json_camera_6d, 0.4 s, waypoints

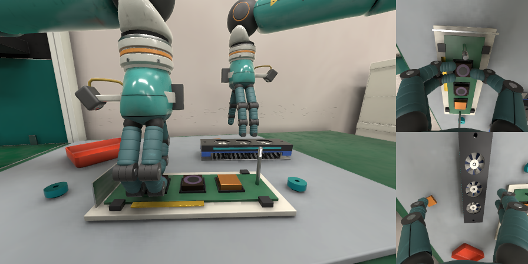R 103 -21 364, 1 98 21, 2 21 -98, 126, tips 0 -75 146, 12 73 147, -12 73 147. L -59 71 201, 1 98 19, -3 -19 98, 22, tips 0 22 130, 12 -18 131, -12 -18 131. Base. Camera 141, 0 -98 -20
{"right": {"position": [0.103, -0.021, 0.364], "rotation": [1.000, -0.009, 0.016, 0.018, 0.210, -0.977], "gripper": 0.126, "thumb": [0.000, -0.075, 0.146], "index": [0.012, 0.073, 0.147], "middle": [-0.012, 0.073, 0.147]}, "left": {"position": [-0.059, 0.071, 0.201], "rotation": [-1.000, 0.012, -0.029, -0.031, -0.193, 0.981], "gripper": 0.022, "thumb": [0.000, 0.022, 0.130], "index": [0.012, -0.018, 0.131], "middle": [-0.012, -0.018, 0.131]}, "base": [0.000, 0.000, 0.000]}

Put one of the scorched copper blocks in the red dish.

{"right": {"position": [0.102, -0.030, 0.364], "rotation": [1.000, -0.011, 0.025, 0.027, 0.210, -0.977], "gripper": 0.099, "thumb": [0.000, -0.058, 0.145], "index": [0.012, 0.054, 0.146], "middle": [-0.012, 0.054, 0.146]}, "left": {"position": [-0.060, 0.059, 0.198], "rotation": [-1.000, 0.012, -0.029, -0.030, -0.193, 0.981], "gripper": 0.008, "thumb": [0.000, 0.016, 0.128], "index": [0.012, -0.013, 0.129], "middle": [-0.012, -0.013, 0.129]}, "base": [0.000, 0.000, 0.000]}
